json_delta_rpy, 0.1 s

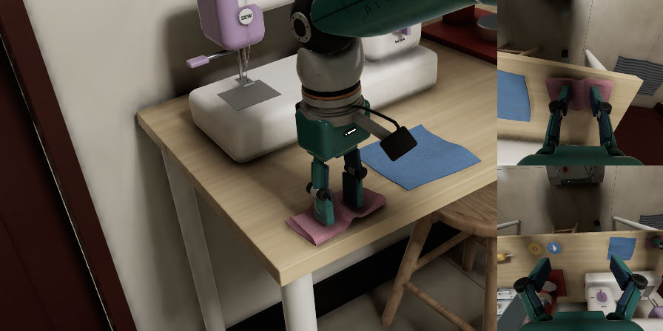R 550 24 989, 0 0 -100, 0 100 0, 96. L 615 370 773, 0 0 -100, -14 99 0, 35. Camera 134 689 1214, 77 -33 -54, -47 -87 -13

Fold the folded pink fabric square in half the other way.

{"left": {"position": {"x": 0.2, "y": 0.1, "z": 0.7}, "rotation": {"roll": 0.0, "pitch": 0.1, "yaw": 0.0}, "grip": 0.71}}
